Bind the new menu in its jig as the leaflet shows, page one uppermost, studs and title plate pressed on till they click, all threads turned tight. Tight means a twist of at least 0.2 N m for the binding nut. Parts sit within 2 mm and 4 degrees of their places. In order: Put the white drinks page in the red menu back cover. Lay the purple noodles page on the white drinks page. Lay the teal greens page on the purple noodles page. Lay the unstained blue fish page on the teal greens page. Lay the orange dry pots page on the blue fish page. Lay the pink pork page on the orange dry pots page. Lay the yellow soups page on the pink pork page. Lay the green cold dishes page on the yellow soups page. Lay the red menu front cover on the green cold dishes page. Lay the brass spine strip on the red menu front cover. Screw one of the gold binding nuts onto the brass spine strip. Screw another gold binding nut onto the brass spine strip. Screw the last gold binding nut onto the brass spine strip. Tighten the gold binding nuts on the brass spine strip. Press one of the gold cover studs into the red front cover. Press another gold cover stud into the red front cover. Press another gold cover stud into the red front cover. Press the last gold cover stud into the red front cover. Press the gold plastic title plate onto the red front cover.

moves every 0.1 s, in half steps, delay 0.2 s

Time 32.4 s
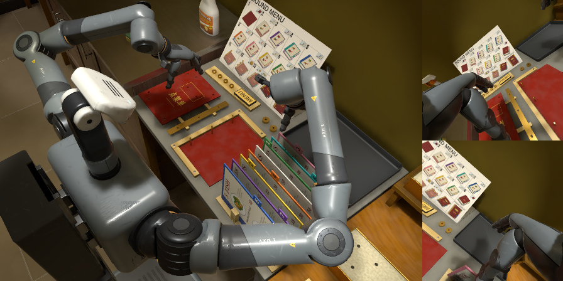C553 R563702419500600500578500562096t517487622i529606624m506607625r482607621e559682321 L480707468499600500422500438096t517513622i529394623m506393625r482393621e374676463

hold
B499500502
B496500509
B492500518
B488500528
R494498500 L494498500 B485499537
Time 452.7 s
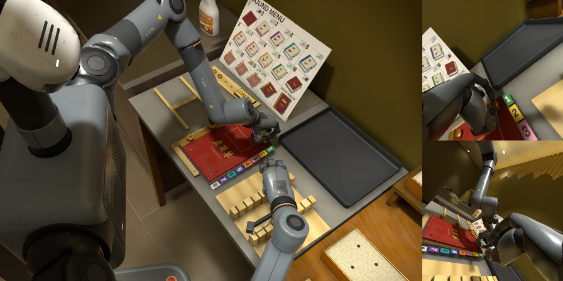C553 R538726386496577564494436576012t517532623i525561625m506561624r486561621e502689264 L545753440499600501417499444004t517469607i525441609m506456563r487458557e472639458

L500502500500500497500
L497506500
L497508500
L499508499499500499500
L500508500
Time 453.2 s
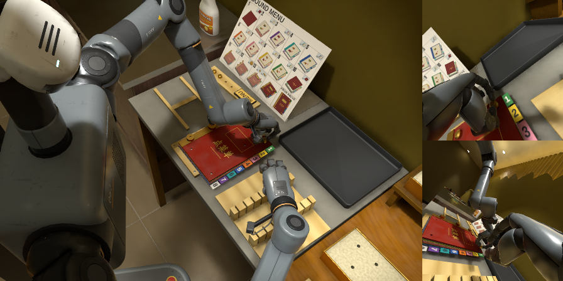C553 R538726386495577564494436576012t517532623i525561625m506561624r486561621e503689264 L545753440500600501417500444004t517469607i525441609m506456563r487458557e472640458

L500506500
L500504500
L500504500
L500506500
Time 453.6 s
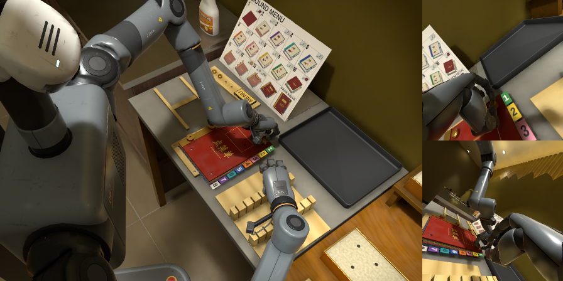C553 R538726386495577564494436576012t517532623i525561625m506561624r486561621e503689264 L545755440500600500417500444004t517469607i525441609m506456563r487458557e472641458

L500506500
hold
hold
hold
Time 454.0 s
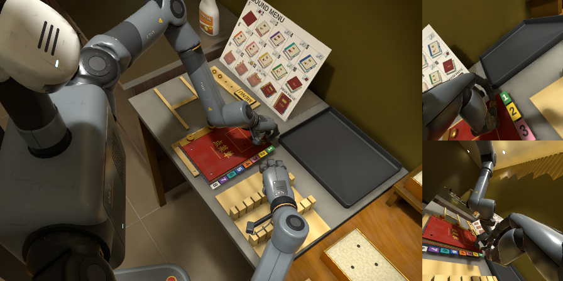C553 R538726386496576564494436576012t517532623i525561625m506561624r486561621e503689264 L545756440501600500417500444004t517469607i525441609m506456563r487458557e472642458

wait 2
L500506500t503487495i499513492m500499501
L500512500t504480490i498519486r500499501
L500516500t505477489i499521485r500499500
L500520500
L501524499m500500499
L503526500t504477488
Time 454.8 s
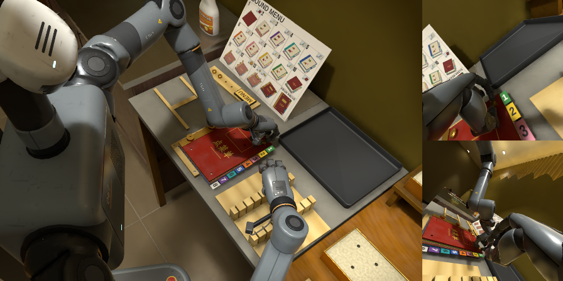C553 R538726386496576564494436576012t517532623i525561625m506561624r486561621e503689264 L545756440501600500417501444004t516469607i525441609m506455564r486457557e472643458

L503528500r500500499
R507504501
hold
hold
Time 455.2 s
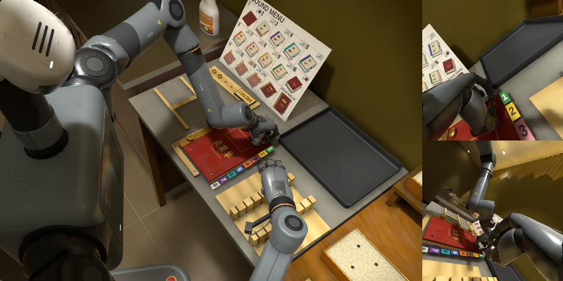C553 R537726386496576564494435576012t517532623i525561625m506561624r486561621e503689264 L545757440502600500418501443005t516470606i525441608m506455563r486457557e472643458

hold
L500518500t505481492i499518489e511502494
L500508500t505484494i499515492
L503500500t504486495i499514493
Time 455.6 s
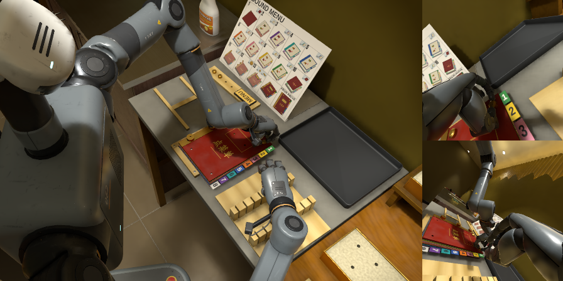C553 R538726386496576564494435576012t517532623i525561625m506561624r486561621e502689264 L545757440502600500418501443005t515469606i525441608m506455563r486457556e472643458

L501494499t504487495i499512493
L500494500t504488496i499511494
R499498501 Li499510494
Lt503490495
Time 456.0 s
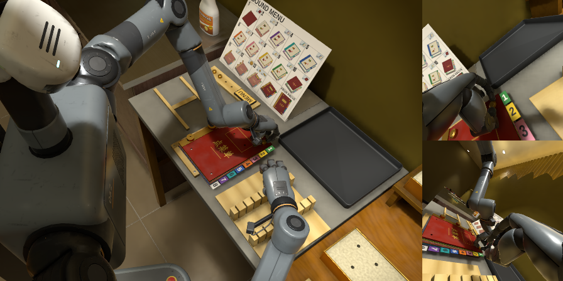C553 R539726386496577564494436576012t517532623i525561625m506561624r486561621e502689264 L545756440500600500417500444004t515469607i525442609m506455563r486457556e473642458

R499500499 Li499509494
Lt503491496
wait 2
Lt502495498i500505497
Lt499500500i500501500
Lt500501500i500499500
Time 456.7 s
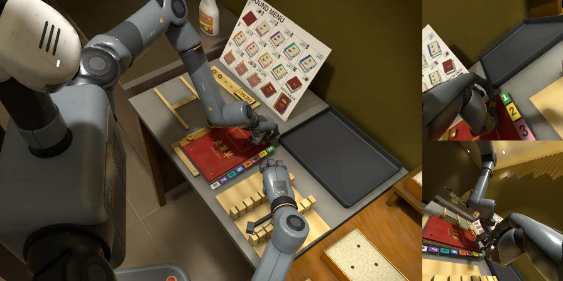C553 R538726386496577564494436576012t517532623i525561625m506561624r486561621e503689264 L545756440500600500417500444004t515469608i525442609m506455563r486457556e472641458

L500496500t500502500i500498500
L499482501t500503500i500496500
L496464507t501506500i501492500m500501504r500501503
L483462534i501492500m500502507r500502506
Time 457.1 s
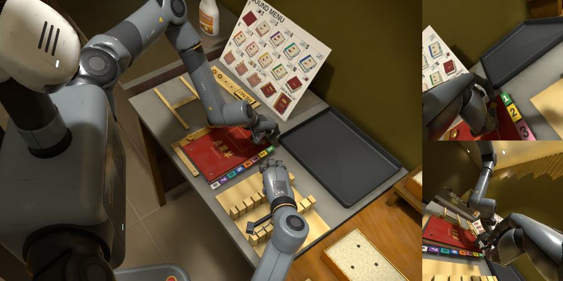C553 R538726386496577564494436576012t517532623i525561625m506561624r486561621e503689264 L545755440501600500417500444006t515471608i525441609m506455563r486457556e472641458

L471468567t502502500m500502507r500502508
L463476587m500500506r500501506e441468520
L458482597t501500500m500499505r500500504e442472516
L460488601e449478512
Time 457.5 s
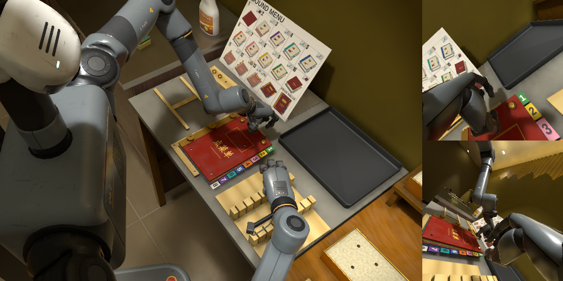C553 R538726386495576564494436576012t517532623i525561625m506561624r486561621e502689264 L541747449500600500417500444014t517476608i526432609m506457571r487460563e465635461

L458494599e455486509
L458500597r500500501e459494507
L460508598501500501500
L460514601
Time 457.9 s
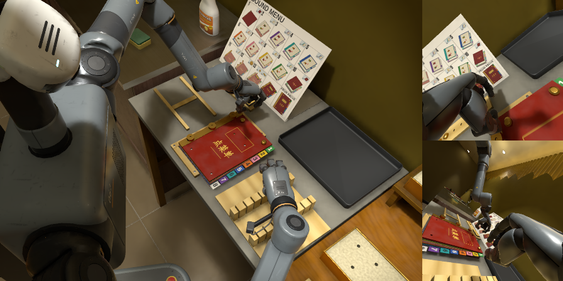C553 R538726386495577564494436576012t517532623i525561625m506561624r486561621e503689264 L533745468500600500417500444015t517475608i526432609m506456575r487459566e453630464

L461516599
L460518598
L461518597
L463516589499498501500
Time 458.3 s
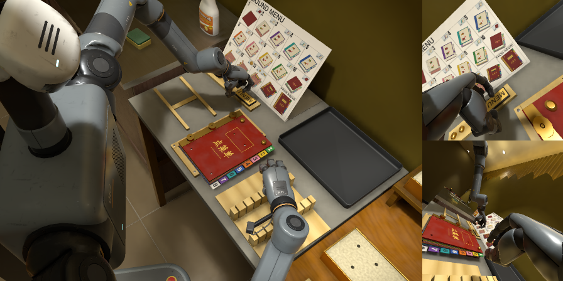C553 R538726386496577564494436576012t517532623i525561625m506561624r486561621e502689264 L523748492499600501417500444015t517476608i526432609m506456575r487459567e447632465

L464514582
L465512581500500500500
L463514589
L467512582
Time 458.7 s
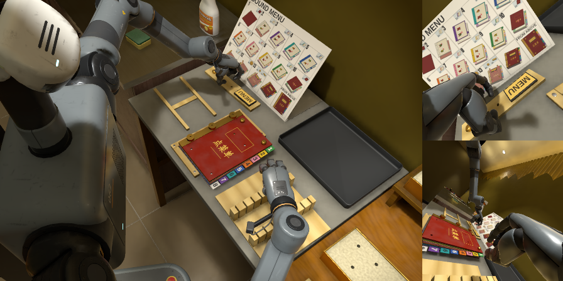C553 R538726386496577564494436576012t517532623i525561625m506561624r486561621e502689264 L515752512498600500418498444015t517476608i526432609m506456575r487459567e440642466

L474508561
L485504535
L494502514
hold
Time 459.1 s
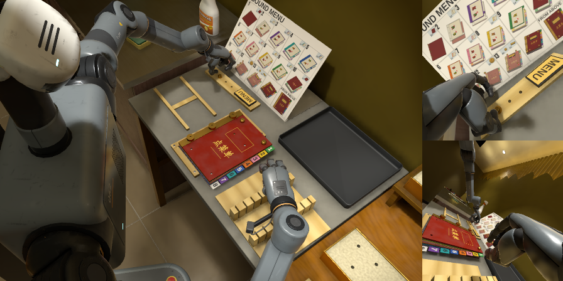C553 R538726386496577564494436576012t517532623i525561625m506561624r486561621e502689264 L508754527498600500417498444015t517476608i526432609m506456575r487459567e437654465

hold
hold
hold
L501516499501500501500
L501530499
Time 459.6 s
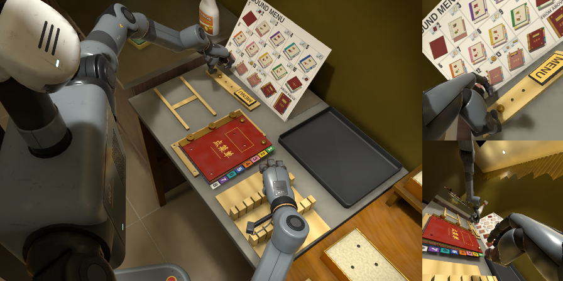C553 R538726386495577564494436576012t517532623i525561625m506561624r486561621e502689264 L508754528498600500417498444015t517476608i526432609m506456575r487459567e437656465

L501536499
L500530500
L499518499
L497504500501498499500
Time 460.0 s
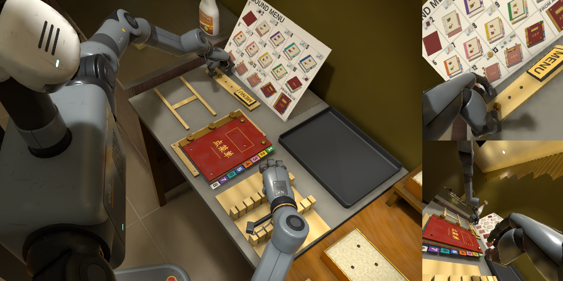C553 R538726386495577564494436576012t517532623i525561625m506561624r486561621e502689264 L508759528497600500417498444015t517476608i526432609m506456575r487459567e439661463

hold
hold
Lt500497500i500503500
L500500500500502500500t500495500i499505500
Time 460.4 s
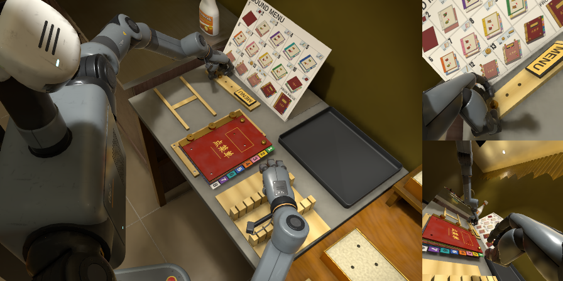C553 R538726386496577564494436576012t517532623i525561625m506561624r486561621e502689264 L508761528498600501418499443015t517476608i526432609m506456575r487459567e439663463

Li499505500
L500500500500500500500i499506500
Lt500498500i499506500
L501500499i499506500
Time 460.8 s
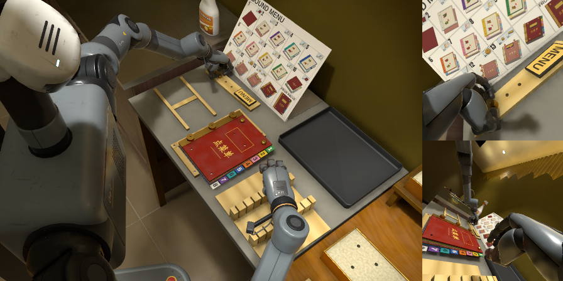C553 R538726386495577564494436576012t517532623i525561625m506561624r486561621e502689264 L508761528498600501417499444009t517472608i525437609m506456575r487459567e439663463

Lt500502500i500501499
Lt501499499i500503498m500500499r500500499
Lt501495497i500505496m500500497r500500497
Lt501493497i499506496
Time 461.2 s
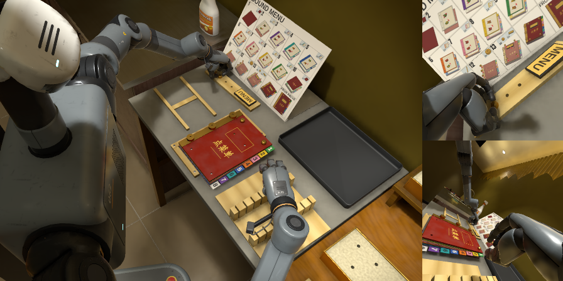C553 R538726386496577564494436576012t517532623i525561625m506561624r486561621e502689264 L508761528498600501417499444006t517471608i525442610m506456575r487459567e439663463

Lm500500497r500500497
Lt501493498i499508497m500500497r500500497
L500498500m500500497r500500497
L500484500m500500497r500500497
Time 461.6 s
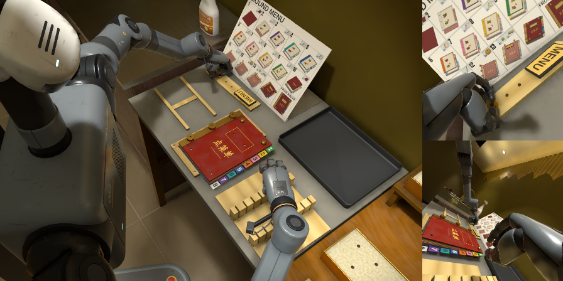C553 R538726386496577564494436576012t517532623i525561625m506561624r486561621e502689264 L508761528498600501417499444005t517470607i525442609m506456571r487459563e439663463

L499468496m500500497r500500497
L497462469500498500500
L495470436t502492497m500500497r500499498
L494478410500498500500
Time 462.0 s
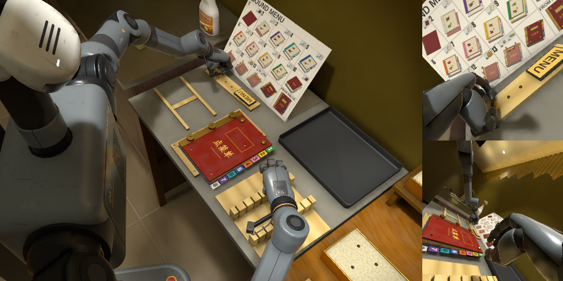C553 R538726386495577564494436576012t517532623i525561625m506561624r486561621e502689264 L508759528498600501417499444004t517470607i525443610m506456568r487459560e438659464

L493484395
L493488393499498501500m500499498r500499499
L492490391
L492486391497498500500
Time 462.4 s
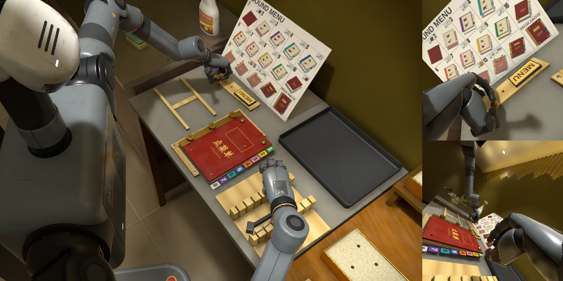C553 R538726386495576564494436576012t517532623i525561625m506561624r486561621e502689264 L507753510498600502418500442004t517470608i525443610m506456565r487458558e432643466

L489488391497498500500
L492488391500498500500
L493488393500498500500
L493494393499498501500
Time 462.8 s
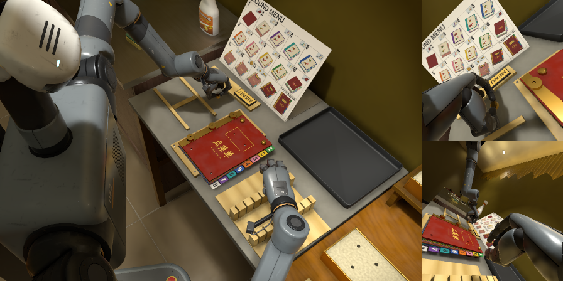C553 R538726386495576564494436576012t517532623i525561625m506561624r486561621e502689264 L505750487498600501420499441005t517470608i525442610m506455563r486458557e431632466

L492500391499498501500e507504501
L492504391500498500500
L495508391500498500500
L492512391499498501500
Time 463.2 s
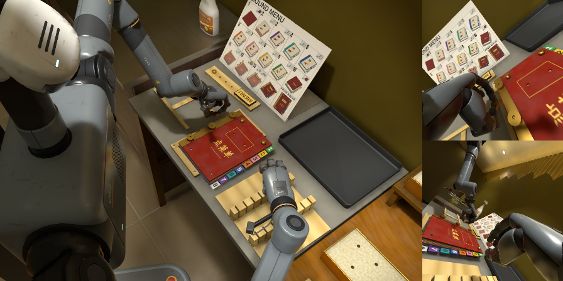C553 R538726386495577564494436576012t517532623i525561625m506561624r486561621e502689264 L504748463498600501421499439005t517470608i525442610m506455563r486458557e431631465

L492510391499498501500
L493510393500498500500
R500500500 L493510393500496500500e525572497
L493510393
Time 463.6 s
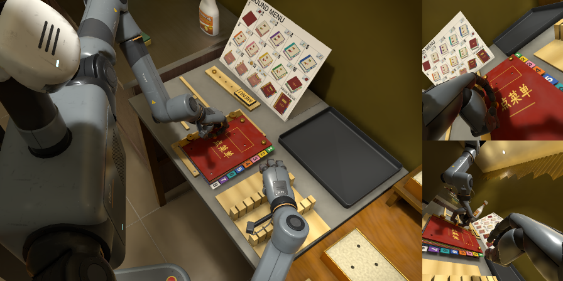C553 R538726386496577564494436576012t517532623i525561625m506561624r486561621e502689264 L502750439499600501422499438005t517470608i525442610m506455563r486458557e434640466

L493508398500498500500
L495508419
L495506445
L497502472
